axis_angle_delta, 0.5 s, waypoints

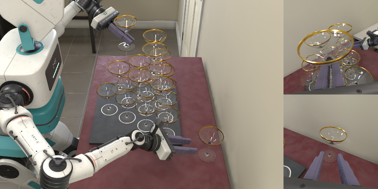R 685 -197 93, 83 30 -47, 34 -94 0, 40. L 437 157 352, 77 -43 -48, -50 -87 0, 7. Base. Camera 511 -994 1041, -2 76 -65, 100 2 0

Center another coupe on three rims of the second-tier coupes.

right position: 0.0 0.0 0.1; rotation: -0.02 -0.16 -0.99 0.1
left position: 0.2 -7.5 -1.6; rotation: -0.03 -0.01 -1.00 14.8; gripper: 0.0
base: 0.0 0.0 0.0
